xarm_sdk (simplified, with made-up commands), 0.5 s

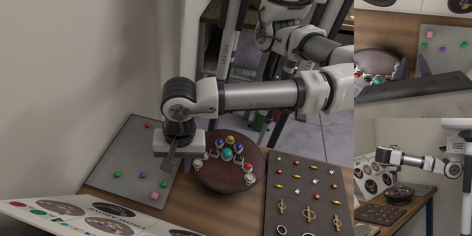R 687 -169 94, 0 1 -100, 30 -96 -1, 28. Camera 994 -75 590, -67 -22 -71, -32 95 1
arm.set_servo_cartesian([687.3, -168.5, 93.6, -179.5, 0.1, 17.2])
arm.set_gripper_position(219)

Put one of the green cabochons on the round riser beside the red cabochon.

arm.set_servo_cartesian([702.0, -206.0, 36.9, -179.8, -0.1, -3.1])
